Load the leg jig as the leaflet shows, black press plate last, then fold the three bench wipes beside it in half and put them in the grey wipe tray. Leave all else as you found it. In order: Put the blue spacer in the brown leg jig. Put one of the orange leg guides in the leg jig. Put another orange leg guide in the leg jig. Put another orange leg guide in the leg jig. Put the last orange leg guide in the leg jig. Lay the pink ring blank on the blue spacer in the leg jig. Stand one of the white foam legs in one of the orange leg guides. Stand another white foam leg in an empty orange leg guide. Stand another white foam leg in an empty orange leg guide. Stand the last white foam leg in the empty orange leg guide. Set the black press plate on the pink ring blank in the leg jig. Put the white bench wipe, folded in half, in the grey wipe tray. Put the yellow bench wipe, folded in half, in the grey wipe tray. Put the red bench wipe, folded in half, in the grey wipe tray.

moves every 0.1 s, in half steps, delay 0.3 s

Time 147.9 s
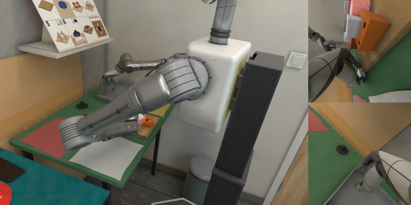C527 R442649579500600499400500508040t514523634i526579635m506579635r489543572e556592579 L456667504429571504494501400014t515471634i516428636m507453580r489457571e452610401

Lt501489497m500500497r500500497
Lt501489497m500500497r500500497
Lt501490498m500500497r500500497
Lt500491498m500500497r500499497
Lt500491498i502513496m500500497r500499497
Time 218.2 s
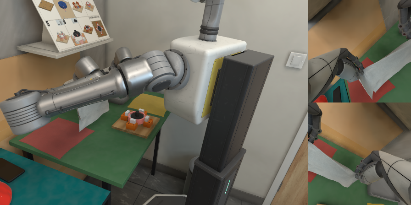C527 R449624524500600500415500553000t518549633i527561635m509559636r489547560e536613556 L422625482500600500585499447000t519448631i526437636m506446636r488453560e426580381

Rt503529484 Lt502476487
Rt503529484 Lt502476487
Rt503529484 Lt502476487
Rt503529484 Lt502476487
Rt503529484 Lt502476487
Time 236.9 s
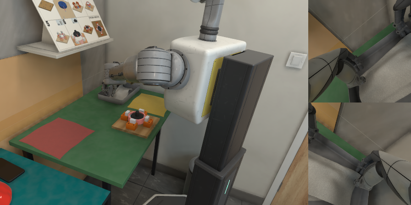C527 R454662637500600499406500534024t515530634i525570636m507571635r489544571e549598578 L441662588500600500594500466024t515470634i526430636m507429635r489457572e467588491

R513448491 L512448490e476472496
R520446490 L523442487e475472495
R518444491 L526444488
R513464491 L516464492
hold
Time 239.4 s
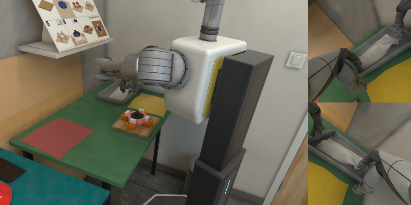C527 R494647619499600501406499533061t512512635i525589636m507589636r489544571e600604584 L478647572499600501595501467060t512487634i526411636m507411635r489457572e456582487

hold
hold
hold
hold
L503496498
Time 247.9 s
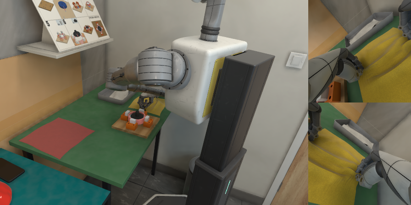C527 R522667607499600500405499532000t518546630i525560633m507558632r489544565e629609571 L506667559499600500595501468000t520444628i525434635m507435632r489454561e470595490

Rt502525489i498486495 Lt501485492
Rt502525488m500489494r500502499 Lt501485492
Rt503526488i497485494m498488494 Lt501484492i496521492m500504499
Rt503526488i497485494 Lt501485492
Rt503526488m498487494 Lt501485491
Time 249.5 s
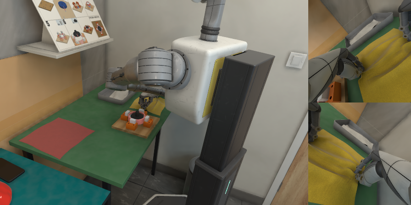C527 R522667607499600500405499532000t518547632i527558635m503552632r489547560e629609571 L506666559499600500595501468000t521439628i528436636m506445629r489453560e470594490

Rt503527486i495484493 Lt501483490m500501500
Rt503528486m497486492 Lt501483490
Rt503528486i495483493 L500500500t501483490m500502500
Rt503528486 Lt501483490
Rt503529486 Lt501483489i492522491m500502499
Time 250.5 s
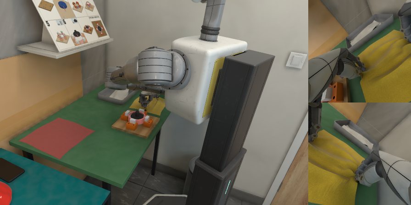C527 R522667607499600500405499532000t518545633i523559636m508554634r489547560e629609571 L506664559500600500595500468000t521435627i531444635m506447629r489453560e469593490

Rt503530485 Lt501485491
Rt504531485i501480491 Lt501485491
Rt504531484 L501496497t500487492i491516493
Rt504531484m497486491 L502488499502500503500t500490494i491515494m500499501
Rt504531484i499480491 L504480502502500506500t499492496i492514495m500498502
Rt504531484 L505480504t497504501i494508497m501492503r500502503e510482515
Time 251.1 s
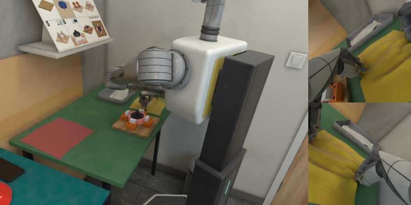C527 R522667607499600500405499532000t518545633i521559636m508553634r489547560e629609571 L506664559500600500595500468000t522435628i531443635m506448629r489453560e469593490

Rt504531484 L506486506501500502500t496519504i497494499m501484504r500501505e508478516
Rt504531484m497485491 L506498506t494532506i497487499m501481504r500503509e507480514
Rt504531484i494483492 L504506502t493538507i498484500m500483503r500501506e508486512
Rt504531484 L500512500i498488500r500501505
Rt504531484 L499514498i498494500r500501503
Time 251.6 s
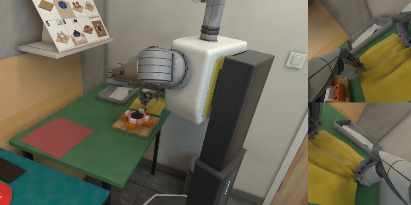C527 R522667607499600500405499532000t518545633i527556635m508554634r489547560e629609571 L507660561497600501595503468000t521438627i529440635m507436633r489455564e470590492

Rt504531484 L501508497r500501502
Rt504531484 Li499498500
Rt504531484
Rt504531484
Rt504531484 L501502497
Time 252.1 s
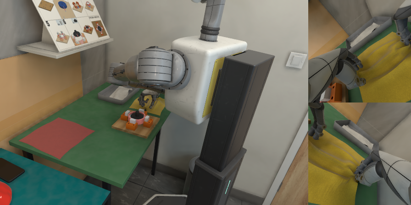C527 R522667607499600500405499532000t518545633i526557635m507554634r489547560e629609571 L507663561497600501595503468035t514475634i526424635m507423635r489457571e471589493

Rt504531484 L501510497
Rt504531484 L499516498
Rt504531484 L499518498
Rt504531484 L501514497
Rt504531484 L501508497
Rt504531484 L501504497
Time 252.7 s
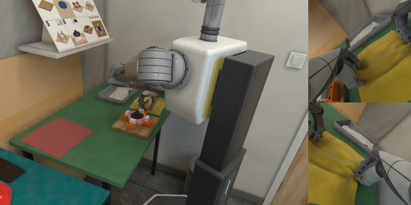C527 R522667607499600500405499532000t518545633i526557635m507554634r489547560e629609571 L507666561497600501595503468036t514475634i526423635m507423635r489457571e472591493

Rt504531484 L499502498t500501500
Rt504531484 L499502498
Rt504531484
Rt504531484 Lt500501500
Rt504531484
Rt504531484
Rt504531484 Lt500501500
Rt504531484
Rt504531484 L501502497t500499500i500501500m500502500
Rt504531484 Lt501497500i500504500m500505500
Rt504531484
Rt504531484 Lt501497500i500504500m500505500
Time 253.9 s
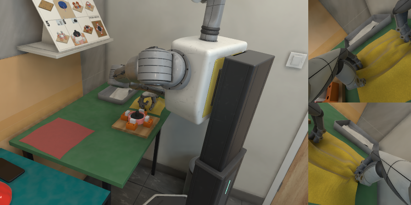C527 R522667607499600500405499532000t518545633i526557635m507554634r489547560e629609571 L507667561497600501595503468036t514475634i526424635m507423635r489457571e472592493

Rt504531484 Lt501496500i500504500m500505500
Rt504531484 Li500504500m500505500
Rt504531484 Li500504500m500505500
Rt504531484 Lt501495500i500505500m500505500
Rt504531484 Li500505500m500505500
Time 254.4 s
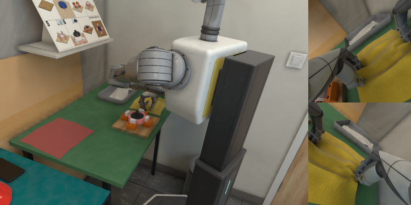C527 R522667606499600500405499532000t518545633i526557635m507554634r489547560e629609571 L507667561497600501595503468027t515474634i526430635m506431635r489457571e473592493

Rt504531484 Lt501494500i500505500m500505500
Rt504531484 Lt501493500i500505500m500505500
Rt504531484 Lt501493500i500505500m500505500
Rt504531484 Lt501497499i500505500m500506500
Rt504531484 Li500505500m500506500
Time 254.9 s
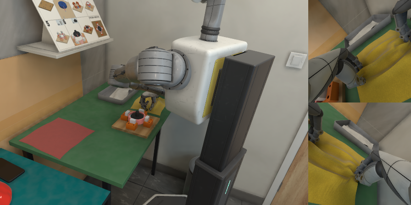C527 R522667606499600500405499532000t518546633i526557635m507554634r489547560e629609571 L508667561497600501595503468019t515473635i526437635m507438636r489457571e473592493

Rt504531484 Li500506500m500506500
Rt504531484 Li500506499m500506499
Rt504531484 Lt501495500m500502499
Rt504531484 Lt501488498i498504498m500504497r500500499
Rt504531484 Lt502480495i498506497m499507496r500500497
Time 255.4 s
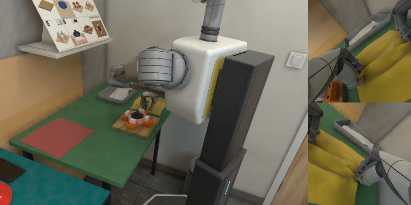C527 R522667607499600500405499532000t518545633i526557635m507554634r489547560e629609571 L507667561497600501595503468013t515473635i526443636m507445636r489457571e472592493

Rt504531484 Lt503476493i497508497m499509496
Rt504531484 Lt502480494r500500497
Rt504531484 Lt502480494r500500497
Rt504531484 Lt502479494i498508497m499508496r500500497
Rt504531484 Lt502479494r500500497
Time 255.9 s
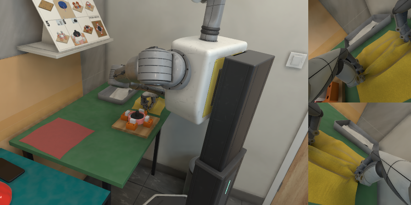C527 R522667607499600500405499532000t518545633i526557635m507554634r489547560e629609571 L507667561497600501595503468000t516466634i524449634m506450634r489457568e473592493

Rt504531484 Lt502479493i498509496r500499497
Rt504531484 Lt502478492r500499497
Rt504531484 Lt502478492r500499497
Rt503529486i496484493m498486492 Lt502478493r500499498
R500496500t503526488i496486494m498487493 L496498498t502478493
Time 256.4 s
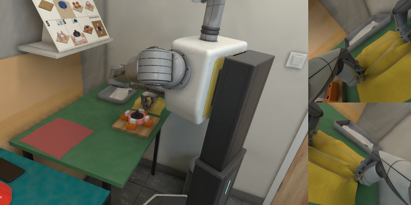C527 R522667607499600500405499532000t518545633i526557635m507554634r489547560e629609571 L507667561497600501595503468000t516466634i525450634m506451634r489456563e473592493

R498490501t502523490m498489494 L494492499t502478493r500498499
R497482499t502522491i497487495 L493486500500500500500t502478492
R496476498t502521491 L493480497499502498500t502478492
R496476498t502520492i498487495m503493496 L493476497t502478492
R497476499499500498500t502519492i496488495 L492476498499500498500t502478492
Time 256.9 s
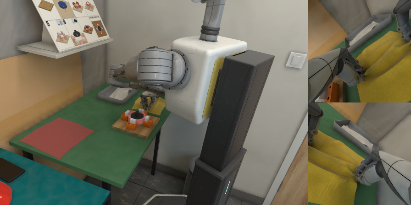C527 R521666607499600500405499532000t518545633i525558636m504553634r489547560e629609571 L507666562497600501595503468000t516465634i525450634m506450635r489454561e472591493

R499478498t502518492i496489495 L493478500t502478492
R499478498t502518492 L493480500501500497500t502478493
R499484498t502518493 L494484499t502478493
R499488498t502517493 L496490498t502478492
Rt502517493 L499494498t502478492
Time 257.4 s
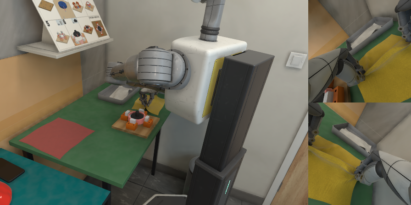C527 R521660607499600499405500532000t518546633i526557636m506553634r489547560e629606573 L505660562499600500595501468000t516465634i525450634m506450635r489453560e469589492

Rt501517493 Lt502478492
Rt501517493 Lt502478492
Rt501517493 Lt502478492
Rt501517493 Lt502478492
Rt501517493 Lt502478492
Rt501517493 Lt502478492
R499504498t501517493 Lt502478492
R499508498t501516493i497489496m500493496 Lt502478492
R498506497t500509496i498494497m500498498r500498503 Lt502478492
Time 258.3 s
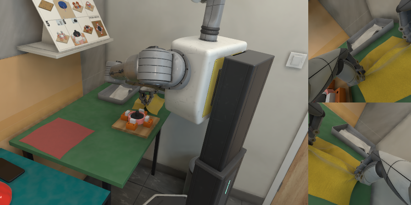C527 R520658607499600499405500532000t518546633i526558636m506553634r489547560e629605574 L504659562499600500595501468000t516465634i525450634m506450635r489453560e468588492

Rt499497499i499502499m500507500r500499505 Lt502478492
Rt498490501i499508500m500512501r500497508 Lt502478492
Rt498488502i499507500m500512502r500499506 Lt502478492
Rr500499505 Lt502478492
Rt499497500m500502500r500499503 Lt502478492
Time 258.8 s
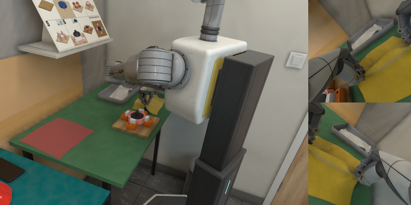C527 R520660607499600499405500532000t518545633i526559635m506557634r489545564e628606574 L504659562499600500595501468000t516465634i525450634m506450635r489453560e468588492

Lt502478492
R501494497 Lt502478492
R496484498 Lt502478492
R493476497t500498500i500502500m500502500 Lt502478492
R489478498t499495500i500506500m500506500 Lt502478492
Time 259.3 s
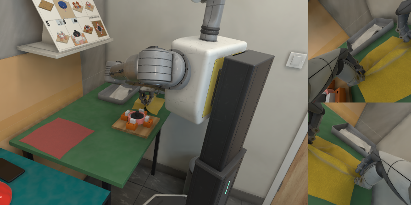C527 R520660607499600499405500532015t516535634i526566636m507566635r489543571e628606574 L504659562499600500595501468000t516465634i525450634m506450635r489453560e468588492

R487486499t499492500i500509500m500509500 Lt502478492
Rt498490500i500511500m500510500 Lt502478492
Rt498489500i500511500m500511500 Lt502478492
Rt498489500i500511500m500511500 Lt502478492
Rt499491500i500508500m500509500 Lt502478492
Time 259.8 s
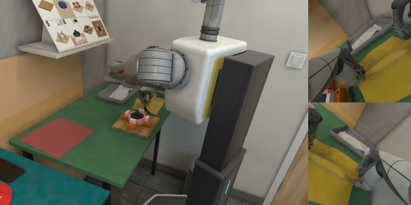C527 R518656608499600499405499532028t515529634i526573636m507573635r489543571e627605575 L504659562499600500595501468000t516465634i525450634m506450635r489453560e468588492

Rm500505500 Lt502478492
Lt502478492
R498500497 Lt502478492
R498510494 Lt502478492
R502522492 Lt502478492
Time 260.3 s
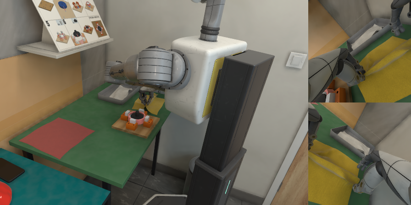C527 R518656608499600499405500532055t513515634i526586636m507587635r489543571e627605576 L504659562499600500595501468000t516465634i525450634m506450635r489453560e468588492

R501530490501500502500 Lt502478492
R498530494 Lt502478492
R499528496 Lt502478492
R499522496 Lt502478492
R501514497 Lt502478492
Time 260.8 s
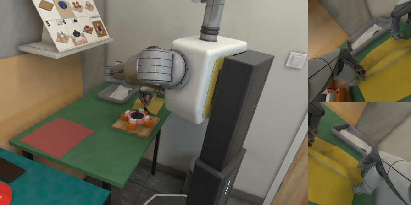C527 R517661606499600499405499532055t513515634i526586636m507587635r489543571e626607574 L504659562499600500595501468000t516465634i525450634m506450635r489453560e468588492

R501508497 Lt502478492
Lt502478492
Lt502478492
Lt502478492
Lt502478492
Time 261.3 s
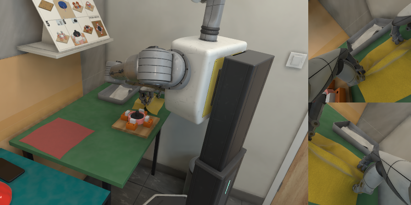C527 R517666606499600500405499532055t513515634i526586636m507587635r489543571e626610572 L504659562499600500595501468000t516465634i525450634m506450635r489453560e468588492

Lt502478492
Lt502478492
Rt501504500i500498500m500498500 Lt502478492
Rt501506500i500495500m500495500 Lt502478492
Rt501506500i500495500 Lt502478492
Rt501504500i500495500m500495500 Lt502478492
Rt501504500i500494500m500495500 Lt502478492
Ri500494500m500495500 Lt502478492
Rt501503500i500494500m500495500 Lt502478492
Rt501504500i500494500m500495500 Lt502478492
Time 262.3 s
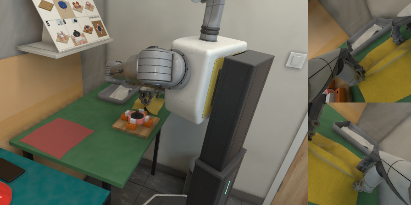C527 R517666606499600500405499532044t514521634i526581636m507582635r489543571e626610572 L504659562499600500595501468000t516465634i525450634m506450635r489453560e468588492

Ri500494500m500495500 Lt502478492
Rt501504500i500494500m500495500 Lt502478492
Rt501504500i500494500m500495500 Lt502478492
Rt501504500i500494500m500495500 Lt502478492
Rt501504500i500494500m500495500 Lt502478492
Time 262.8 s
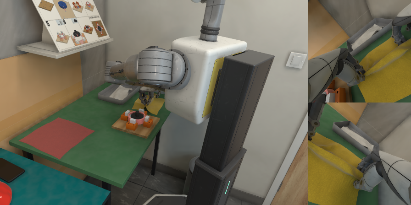C527 R517666606499600500405499532030t515526634i526571636m507573635r489543571e626610572 L504659562499600500595501468000t516465634i525450634m506450635r489453560e468588492

Rt501504500i500494500m500495500 Lt502478492
Rt501504500i500494500m500495500 Lt502478492
Rt501504500i500493499m500495500 Lt502478492
Rt501504500i500493499m500495500 Lt502478492
Rt501504500i500494499m500495500 Lt502478492
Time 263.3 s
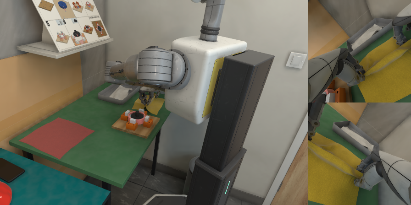C527 R517666606499600500405499532016t516532634i526562636m507566635r489543571e626610572 L504659562499600500595501468000t516465634i525450634m506450635r489453560e468588492

Rt501504500i500495499m500495500 Lt502478492
Rt501504500m500495500 Lt502478492
Rt501505500m500495500 Lt502478492
Rt501506500m500494500 Lt502478492
Rt501507499m500495499 Lt502478492
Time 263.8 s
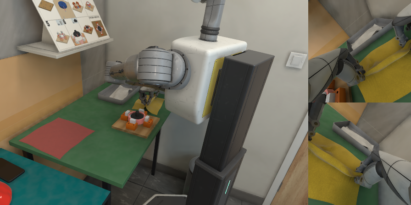C527 R517666606499600500405499532002t516537634i526553635m507558636r489543571e626610572 L504659562499600500595501468000t516465634i525450634m506450635r489453560e468588492

Rt501509498i498498500m500496498 Lt502478492
Rt502517494i497493497m499492495r500501498 Lt502478492
Rt503524491i496489496m498489493r500500497 Lt502478492
Rt503525491r500500497 Lt502478492
Rt503524491r500500497 Lt502478492
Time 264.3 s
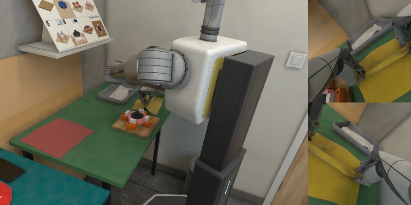C527 R517666606499600500405499532000t516538636i527554635m507554637r489543571e626610572 L504659562499600500595501468000t516465634i525450634m506450635r489453560e468588492

Rt503524491r500500497 Lt502478492
Rt503524491r500500497 Lt502478492
Rt503524491r500501497 Lt502478492
Rt503524491r500501497 Lt502478492
Rt503524491r500501497 Lt502478492
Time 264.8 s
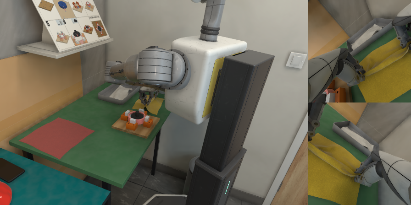C527 R517666606499600500405499532000t517539635i526553635m503553635r489544566e626610572 L504659562499600500595501468000t516465634i525450634m506450635r489453560e468588492

Rt503524491 L499496498t502478492
R497488499t503524491r500501498 L494490499t502478492
R494478502t503524491 L490482499t502478492
R491466504t503524491r500502499 L487474502500502500500t502478492e491478504
R489460505499502498500t503524491 L483468504t502478492
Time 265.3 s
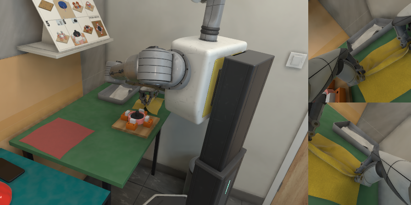C527 R517666606499600500405499532000t516539635i526553635m503553635r489545562e626610572 L504659562499600500595501468000t516465634i525450634m506450635r489453560e468588492

R484456505t503524491 L478466507t502478492
R480454506t503524491 L476464506t502478492
R478456507t503524491 L474464508t502478492
R475458509502500499500t503524491 L471468510t502478492
R472462511t503524491 L469468511t502478492
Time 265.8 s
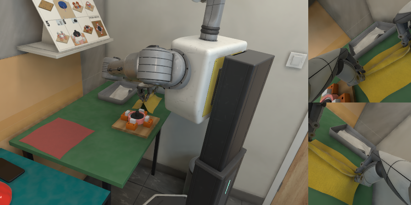C527 R515658608499600499406500533000t517539635i526553636m504552635r489547560e623607575 L500652564499600500594501467000t516465634i525450634m506450635r489453560e464583492

R472466511t503524491 L469468511t502478492
R469468511t503524491 L466470510t502478492e486474500
R469468511t503524491 L464472511t502478492
R467468512t503524491 L464472511t502478492
R469470511t503524491 L466472510t502478492
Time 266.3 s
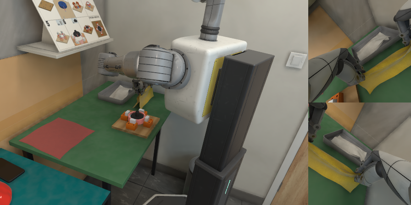C527 R507648611500600500406500533000t517539635i526553636m504552635r489547560e616603580 L492643567499600500594501467000t516465634i525450634m506450635r489453560e460577491

R472474509t503524491 L471476510t502478492
R478476507t503524491 L477478508t502478492
R484480505t503524491 L482482505t502478492
R489486502t503524491 L487488502t502478492
R493492500t503524491 Lt502478492
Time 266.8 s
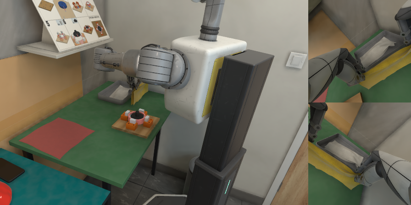C527 R499640615500600499406500533000t517539635i526553636m504552635r489547560e608601584 L483637571499600500594501467000t516465634i525450634m506450635r489453560e456572490

Rt503524491 Lt502478492
Rt503524491 L501498497t502478492
Rt503524491 Lt502478492
Rt503524491 Lt502478492
Rt503524491 Lt502478492
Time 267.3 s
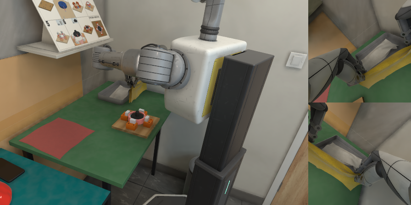C527 R496638616500600500406500533000t517539635i526553636m504552635r489547560e604599586 L480634572499600500594501467000t516465634i525450634m506450635r489453560e454570490

Rt503524491 Lt502478492
Rt503524491 Lt502478492
Rt503524491 Lt502478492
Rt503524491 Lt502478492
Rt503524491 Lt502478492
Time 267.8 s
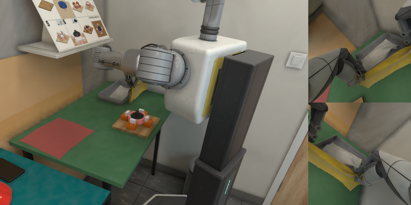C527 R496638616500600500406500533000t517539635i526553636m504552635r489547560e605600586 L480634572499600500594501467000t516465634i525450634m506450635r489453560e454570490

Rt503524491 Lt502478492
Rt503524491 Lt502478492
Rt503524491 Lt502478492
Rt503524491 Lt502478492
R499498498t503524491 L499498498t502478492
R492500503t503524491 L491498501t502478492
R483502506t503524491 L483500506t502478492
R476502511t503524491 L474502512t502478492
R470502512t503524491 L471502514t502478492e502494503
R468506516t503524491 L467502515t502478492e499490503
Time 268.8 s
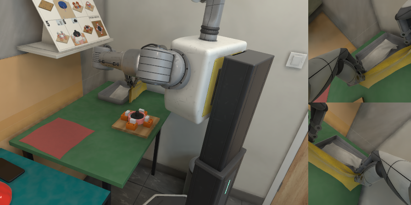C527 R495638617500600500406500533000t517539635i526553636m504552635r489547560e604600586 L479634573499600500594501467000t516465634i525450634m506450635r489453560e454570490

R464504519t503524491 L465502516t502478492
R463504517t503524491 L463502517t502478492
R464504514t503524491 L463502517t502478492
R464506514t503524491 L463504512t502478492
R464504514t503524491 L463504512t502478492
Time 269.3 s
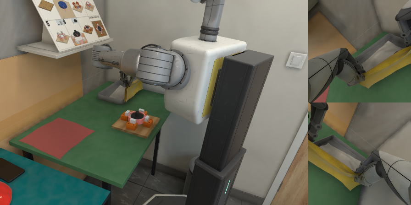C527 R487640621500600499406500533000t517539635i526553636m504552635r489547560e594600587 L471636577499600500594501467000t516465634i525450634m506450635r489453560e454569490

R463502512t503524491 L460504512t502478492
R463504510t503524491 L462506511t502478492
R463508510t503524491 L462508511t502478492
R463510510t503524491 L463512510t502478492
R468514509t503524491 L465518509t502478492
